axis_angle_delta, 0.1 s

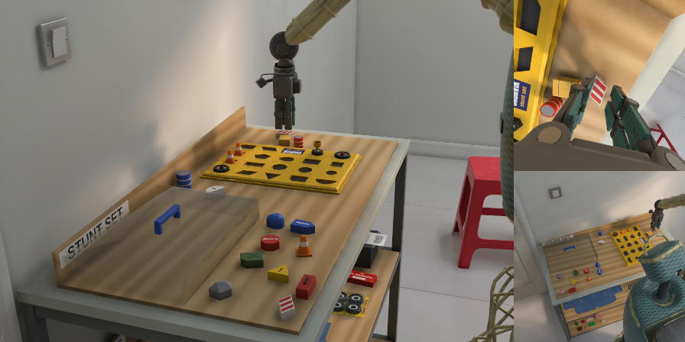R 787 -510 862, 0 0 -100, 4 -100 0, 32. Camera 295 1398 1512, 27 -88 -38, -96 -28 -3

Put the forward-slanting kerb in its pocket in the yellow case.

position: 0.0 0.3 -2.1; rotation: -0.19 -0.56 -0.81 0.4; gripper: 3.1
